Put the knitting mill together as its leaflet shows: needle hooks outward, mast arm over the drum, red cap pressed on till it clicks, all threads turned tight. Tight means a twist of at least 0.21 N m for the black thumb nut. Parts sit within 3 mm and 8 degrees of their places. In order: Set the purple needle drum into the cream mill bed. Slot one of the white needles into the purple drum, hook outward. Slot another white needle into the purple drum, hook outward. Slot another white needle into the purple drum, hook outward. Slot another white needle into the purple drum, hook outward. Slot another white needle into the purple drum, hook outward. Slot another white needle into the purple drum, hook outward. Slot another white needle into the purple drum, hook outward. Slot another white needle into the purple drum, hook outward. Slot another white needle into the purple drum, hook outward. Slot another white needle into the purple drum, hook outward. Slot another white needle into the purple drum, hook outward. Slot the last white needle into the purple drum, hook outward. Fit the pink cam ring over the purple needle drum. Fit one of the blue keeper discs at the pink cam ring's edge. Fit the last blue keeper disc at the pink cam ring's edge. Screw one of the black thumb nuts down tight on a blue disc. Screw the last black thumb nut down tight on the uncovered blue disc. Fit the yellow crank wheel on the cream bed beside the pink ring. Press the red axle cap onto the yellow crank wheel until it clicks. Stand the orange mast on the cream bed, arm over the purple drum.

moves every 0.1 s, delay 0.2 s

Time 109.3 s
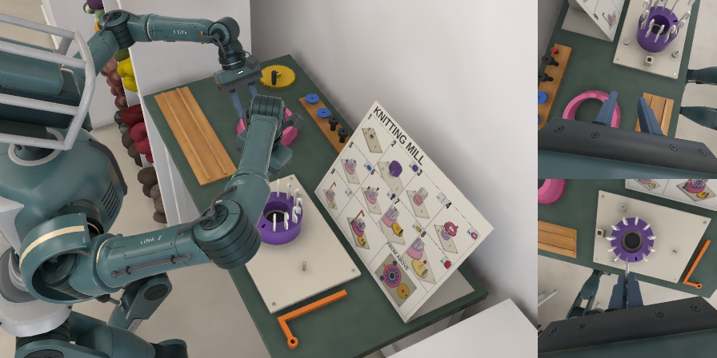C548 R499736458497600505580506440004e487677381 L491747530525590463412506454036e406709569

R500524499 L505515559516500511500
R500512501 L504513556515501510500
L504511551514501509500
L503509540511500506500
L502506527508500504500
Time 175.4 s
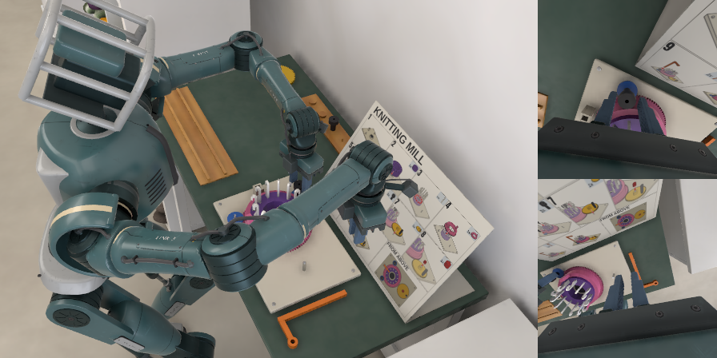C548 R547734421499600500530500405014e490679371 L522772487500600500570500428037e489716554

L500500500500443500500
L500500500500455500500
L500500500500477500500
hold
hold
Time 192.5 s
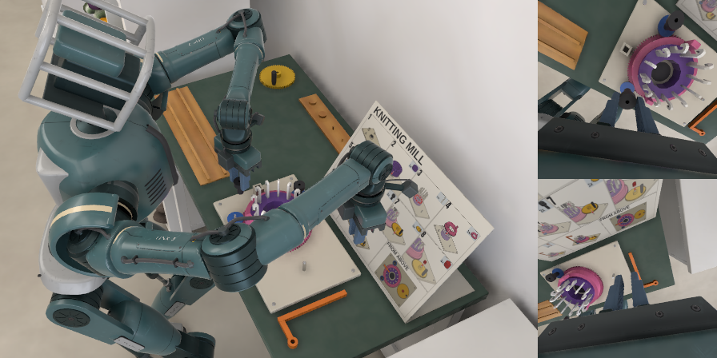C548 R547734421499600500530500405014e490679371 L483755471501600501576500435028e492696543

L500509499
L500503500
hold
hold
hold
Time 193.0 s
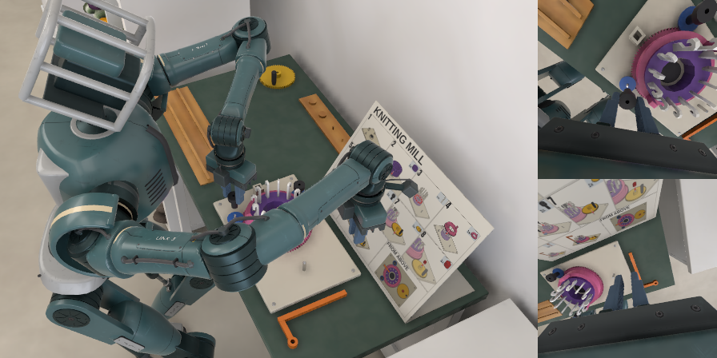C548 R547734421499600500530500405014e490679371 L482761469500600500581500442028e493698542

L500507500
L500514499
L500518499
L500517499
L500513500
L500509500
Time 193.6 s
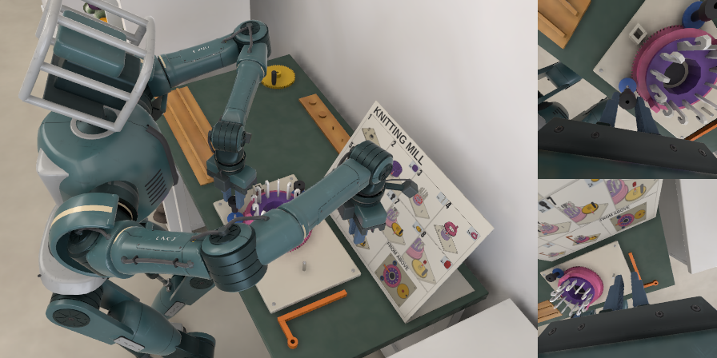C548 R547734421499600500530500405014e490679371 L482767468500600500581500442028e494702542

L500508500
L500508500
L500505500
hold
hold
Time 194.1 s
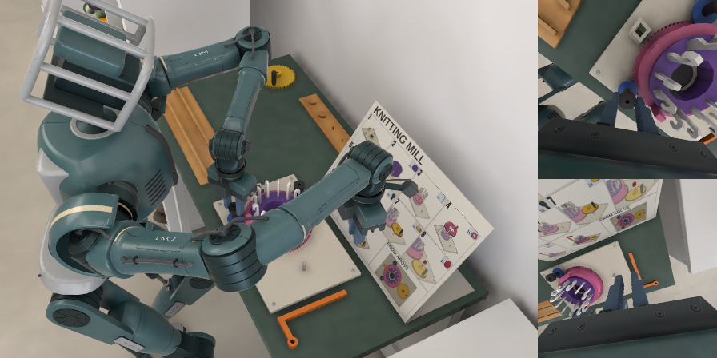C548 R547734421499600500530500405014e490679371 L482771468500600500581500441028e494704541

L500502500500522500500
L500502500501545500500
L501502500501555500500
L501502500500556500500e500500501
L501502500500556500500
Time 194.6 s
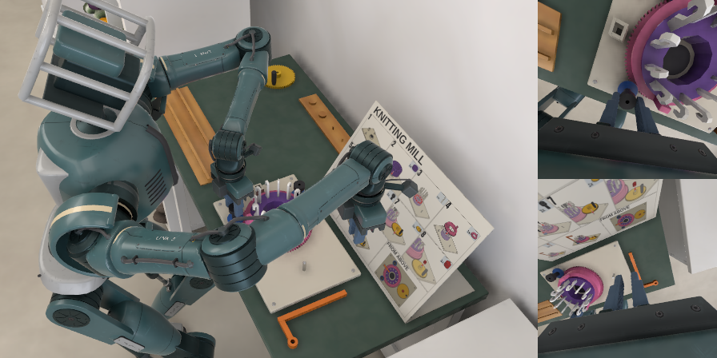C548 R547734421499600500530500405014e490679371 L482771468500600500543500410028e494705541

L500502500501556500500
L501502500501557500500
L500502500501557500500
L500502500500556500500e499498500
L500502500500556500500
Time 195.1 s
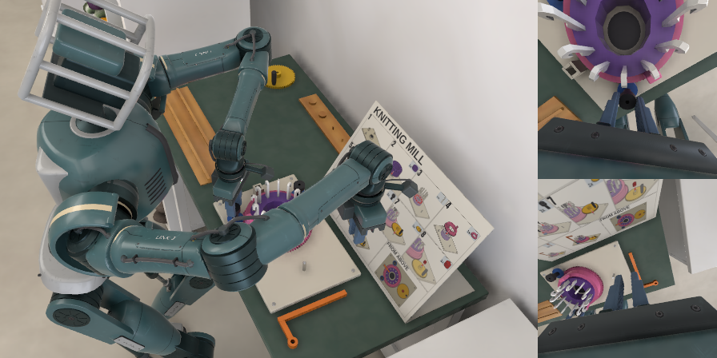C548 R547734421499600500530500405014e490679371 L482771468500600500455500411027e494705541

L500502500501557500500
L500502500501557500500
L500501500500556500500
L500501500500556500500e500498499
L500501500500557500500
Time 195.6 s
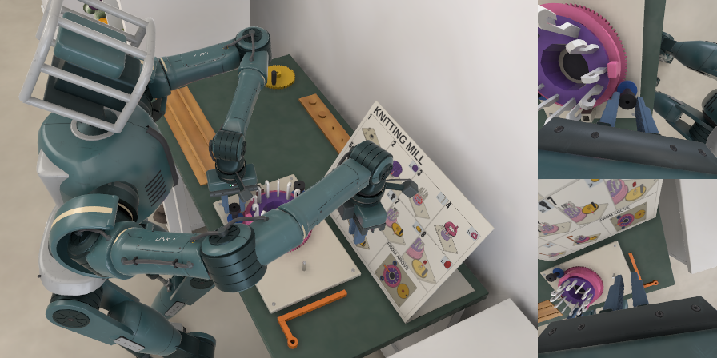C548 R547734421499600500530500405014e490679372 L482771468500600500400500500027e494705541

L500501500500557500500
L500501500501556500500
L500501500501556500500
L500501500501556500500
L500501500500556501500e500500501
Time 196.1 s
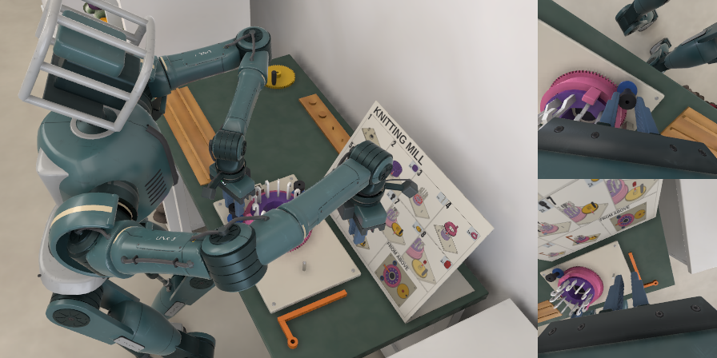C548 R547734421499600500530500405014e490679371 L482771468501600500439500580027e494705541

L500501500501556501500
L500501500501555500500
L500501500500556500500
L500501500500556500500
L500501500501556500500
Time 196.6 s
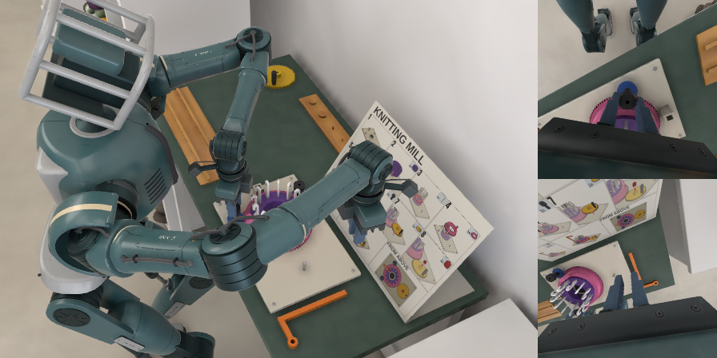C548 R547734421499600500530500405014e490678371 L482771468500600500535500594027e494705541

L500501500501556500500e500497498
L500501500500556500500
L500501501500552500500
L500501501500533500500
L500501501501513500500
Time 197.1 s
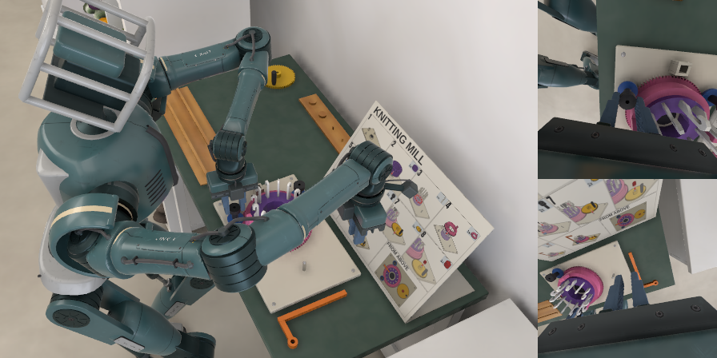C548 R547734421499600500530500405014e490679371 L482771468500600500598500520027e494705541

hold
hold
L500501500500499500510
hold
hold
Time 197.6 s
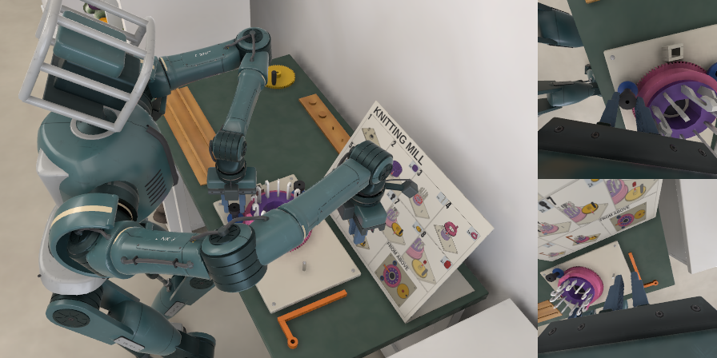C548 R547734421499600500530500405014e490679371 L482771468500600500600500500029e494705541

hold
L500500500500496500500
L500500501500477500500
L500500500500457500500
L500499500500446500500e500497500
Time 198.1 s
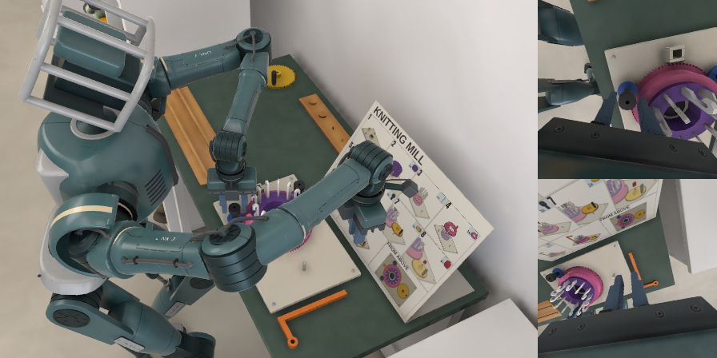C548 R547734421499600500530500405014e490679371 L482772468500600500599500513037e494705541

L500500500500443500500
L500500500500443500500
L500500500499443500500
L500500500499443499500
L500500500500443499500
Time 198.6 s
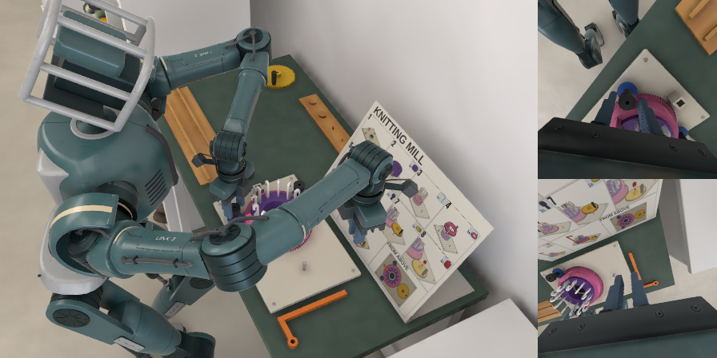C548 R547734421499600500530500405014e490679371 L482772468500600500551500586037e494705541

L500500500500443500500e500496498
L500500500499443500500
L500500500499443500500
L500500500500444500500
L500500500500444500500
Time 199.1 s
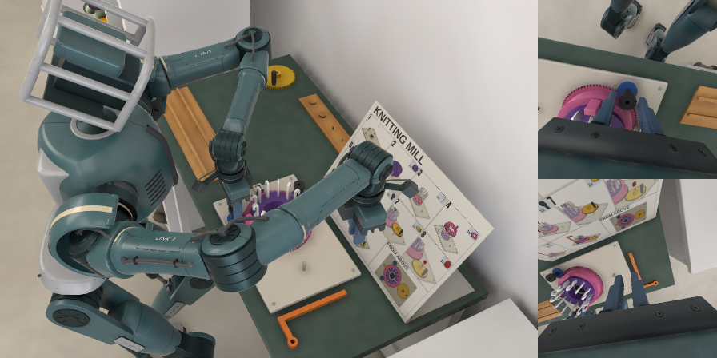C548 R547734421499600500530500405014e490679371 L482772468500600500443500582037e494705541

L500500500500443500500
L500500500499443500500
L500500500499443500500e499497500
L500500500500443500500
L500500500500443500500
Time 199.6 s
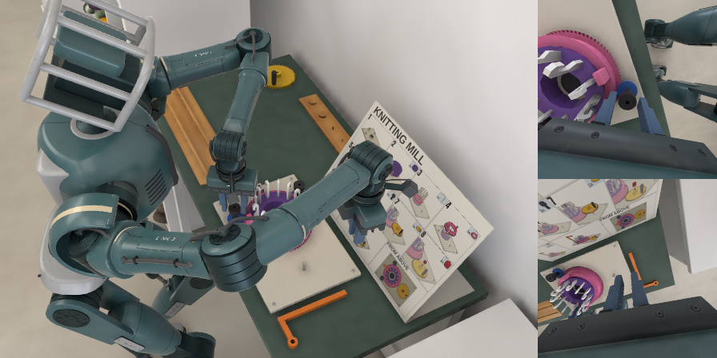C548 R547734421499600500530500405014e490679371 L482772468500600500400500494037e494705541

L500500500500443500500
L500500500500444500500
L500500500500443500500
L500500500500443499500
L500500500500443499500
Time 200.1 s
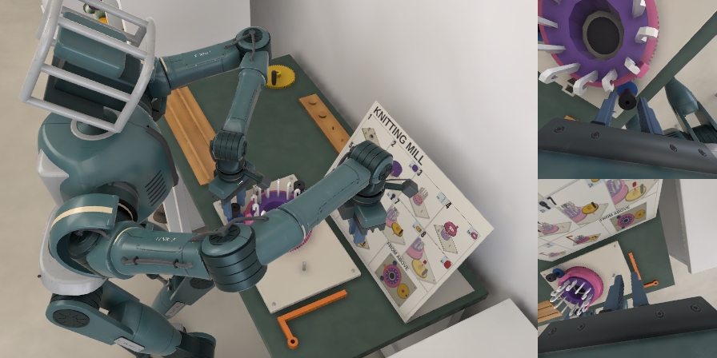C548 R547734421499600500530500405014e490679372 L482772468500600500453500412037e494705541

L500500500500444500500
L500500500499444500500e500499501
L501500500499443500500
L500500500500443500500
L500501500500447500500e500498499
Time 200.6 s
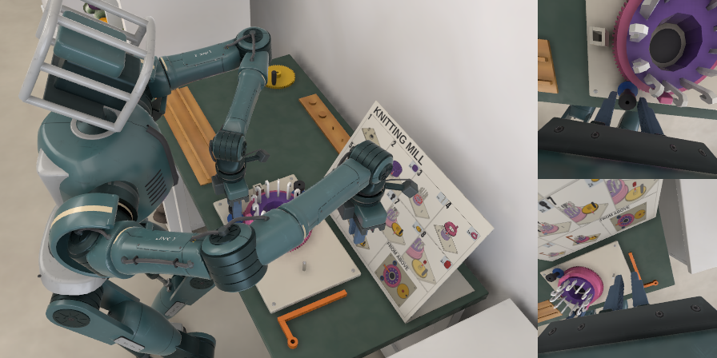C548 R547734421499600500530500405014e490679372 L482771468500600500542500409037e494705541

L500500500500466500500
L500500500500487500500
hold
L500500500500500500463
hold
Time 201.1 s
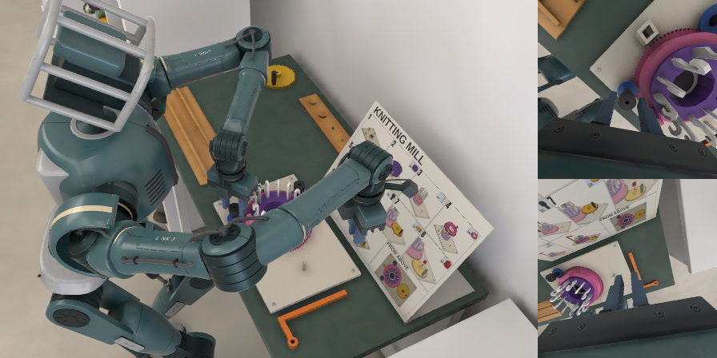C548 R547734421499600500530500405014e490679371 L482772468500600500587500451037e494704541

hold
hold
L500500500500504500500
L500500500500523500500
L500500500500544500500
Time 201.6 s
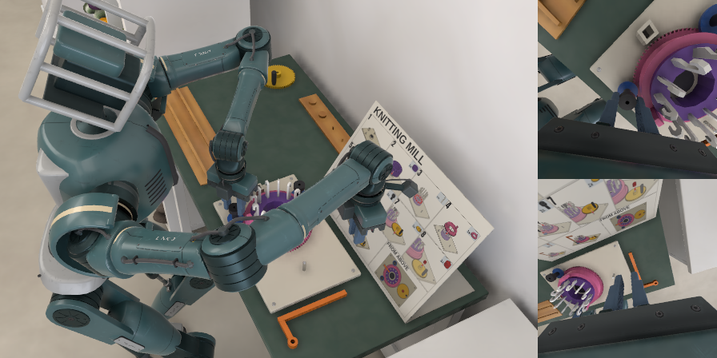C548 R547734421499600500530500405014e490679371 L482772468500600500586500449028e494704541

L500500500500555500500
L500500500500556500500
L500500500501556500500e501498500
L500500500501557500500
L500500500501557500500
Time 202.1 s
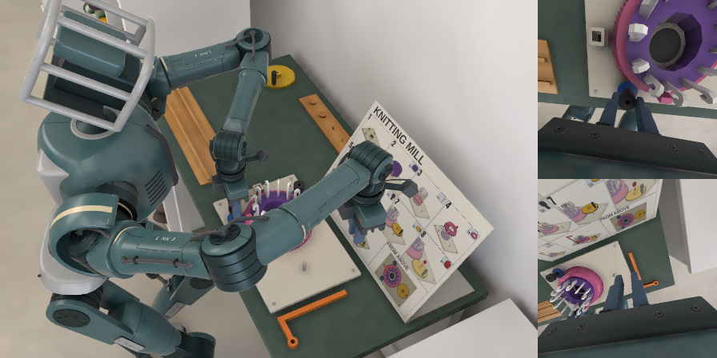C548 R547734421499600500530500405014e490679371 L482772468500600500513500401028e494705541

L500500500501557500500
L500500500501557500500
L500500500501557500500
L500500500501557500500e500497498
L500500500501557500500
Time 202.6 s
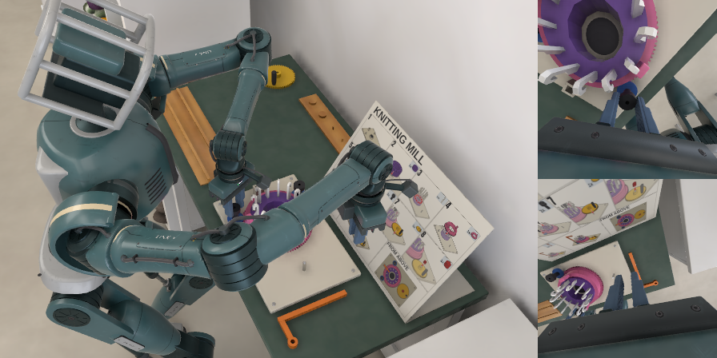C548 R547734421499600500530500405014e490678371 L482772468500600499428499431028e494705542

L500500500501556499500
L500500500500556499500
L500500500500557500500
L500500500500557500500e500497499
L500499500500557500500
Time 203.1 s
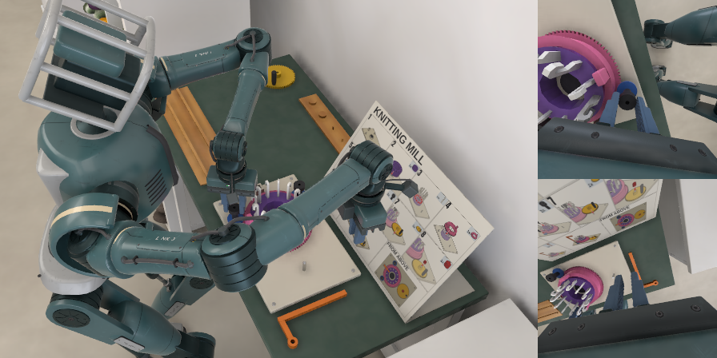C548 R547734421499600500530500405014e490679371 L482772468500600500403500525028e494705541

L500499500500557500500
L500499500500557500500
L500499500500557500500
L500499500500557500500
L500499500500556500500e500497500
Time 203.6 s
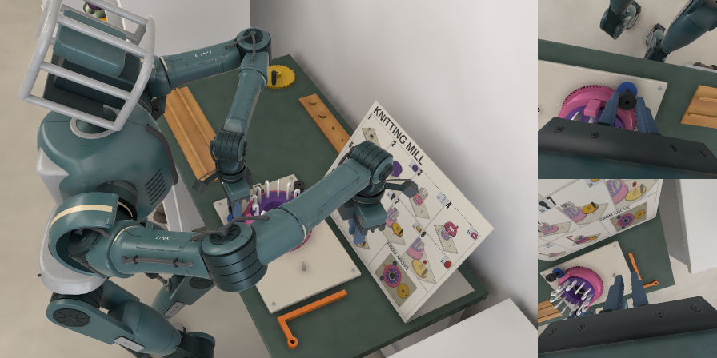C548 R547734421499600500530500405014e490679371 L482772468500600500482500598028e494705541

L500499500500556500500
L500499500500557499500
L500499500500557500500
L500499500501557500500
L500499500501557500500
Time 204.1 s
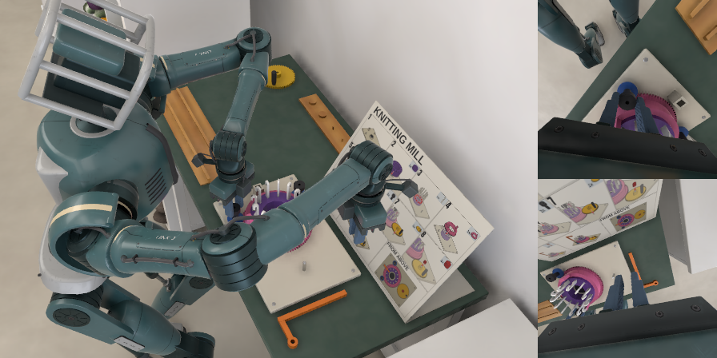C548 R547734421499600500530500405014e490678371 L482772468500600500568500574028e494705541

L500499500500553500500e499496500
L500499500500534500500
hold
hold
L500499500500500500500
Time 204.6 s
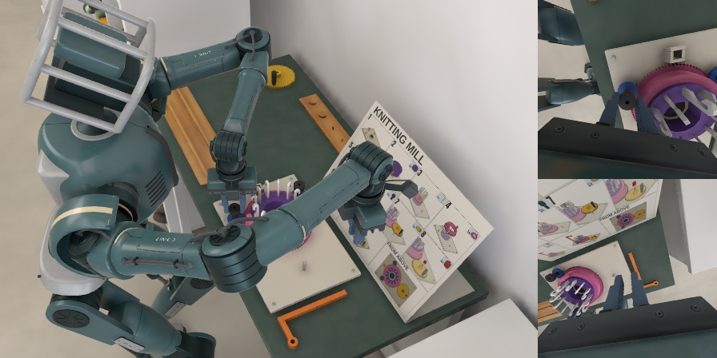C548 R547734421499600500530500405014e490680372 L482772468500600500600500502028e494705541

hold
L500499500500500500510
L500499500500500500509
hold
hold
L500500500500496500500
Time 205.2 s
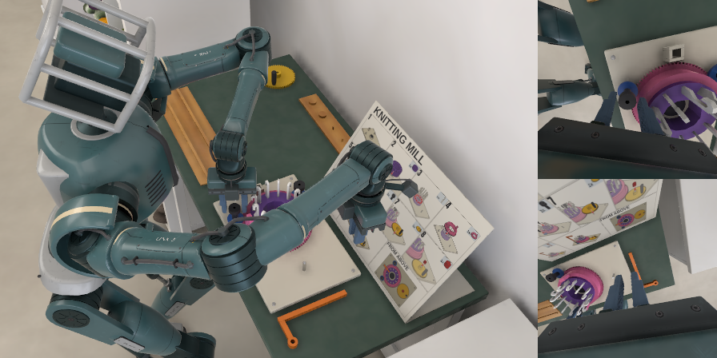C548 R547734421499600500530500405014e490679372 L482772468500600500600500501037e494705541

L500500500500477500500
L500500500500457500500
L500500500500446500500
L500500500500444500500
L500500500500443500500
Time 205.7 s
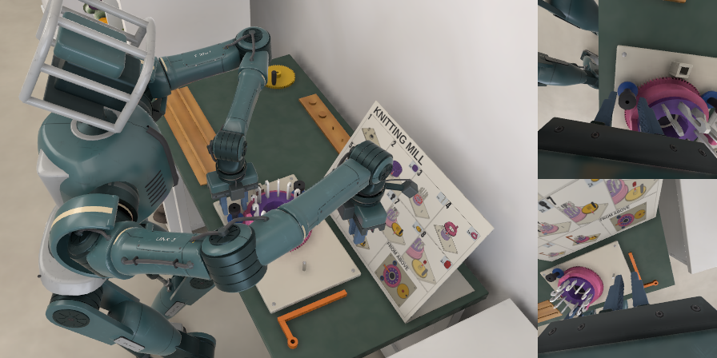C548 R547734421499600500530500405014e490679372 L482772468500600500591500541037e494705541

L500500500500443499500
L500500500500443499500
L500500500499443500500e500499501
L500500500499443500500
L500501500500443500500
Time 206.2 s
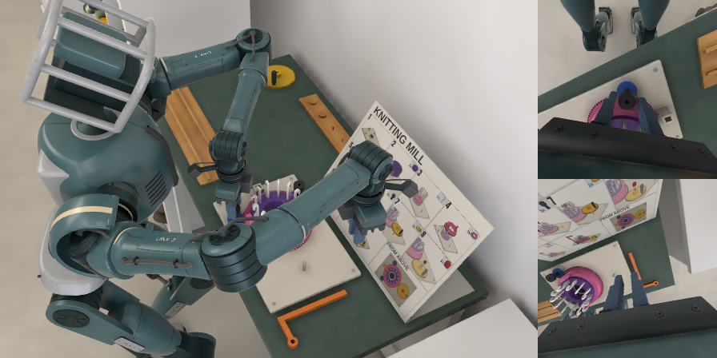C548 R547734421499600500530500405014e490679372 L482772468500600500511500599037e494705541

L500501500500444500500e500499500
L500500500499444500500
L500499500499443500500
L500500500500443500500
L500500500500443500500
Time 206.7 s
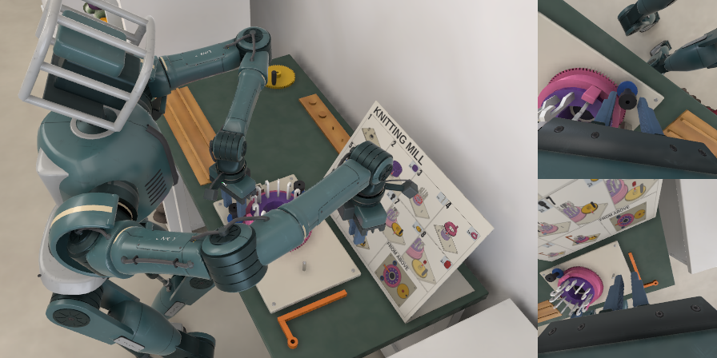C548 R547734421499600500530500405014e490679371 L482772468500600500421500561037e494705541

L499500500500443500500e500497499
L500500500500443500500
L500500500500444500500
L500500500500443500500
L500500500500443499500
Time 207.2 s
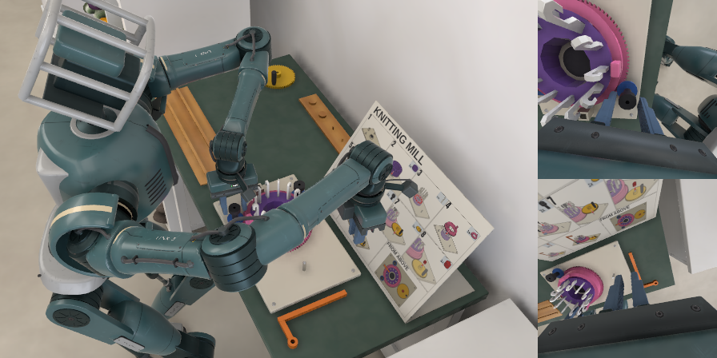C548 R547734421499600500530500405014e490679371 L482772468500600500411500454037e494705541

L500500500500443499500
L500500500499443500500e499497500
L500500500499443500500
L500500500500444500500
L500500500500444500500
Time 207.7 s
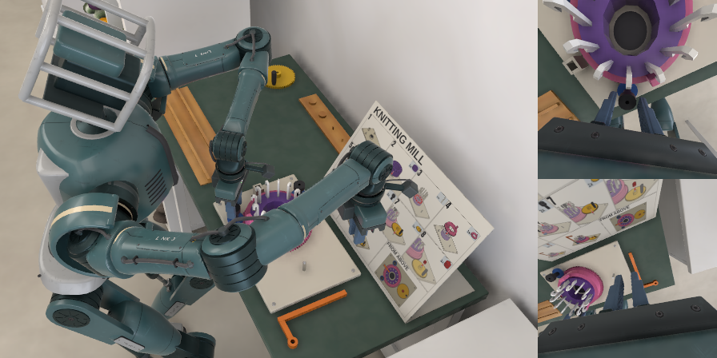C548 R547734421499600500530500405014e490679371 L482772468500600500494500400037e494704541

L500500500500443500500
L500500500500443500500
L500500500500447500500
L500500500500466500500
hold
